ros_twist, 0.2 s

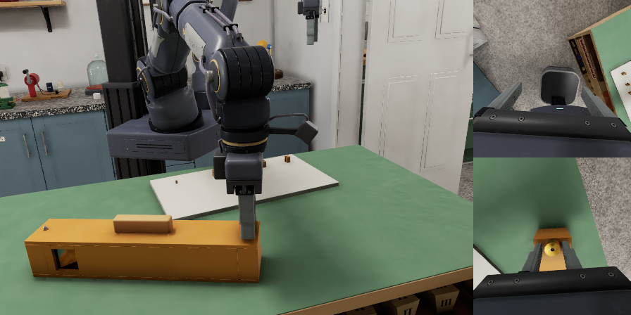R 417 -684 82, 0 0 -100, 20 -98 0, 36. L 428 124 292, 0 0 -100, 0 -100 0, 110. Base. Camera 560 -1198 379, -27 90 -34, 96 27 -5

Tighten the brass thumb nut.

right_twist: {linear: {x: 0.000, y: 0.000, z: 0.002}, angular: {x: 0.01, y: 0.00, z: 2.23}}
right_gripper: {position: 0.036}
left_twist: {linear: {x: 0.000, y: 0.000, z: 0.000}, angular: {x: 0.00, y: 0.00, z: 0.00}}
left_gripper: {position: 0.110}
cmd_vel: {linear: {x: 0.000, y: 0.000}, angular: {z: 0.00}}
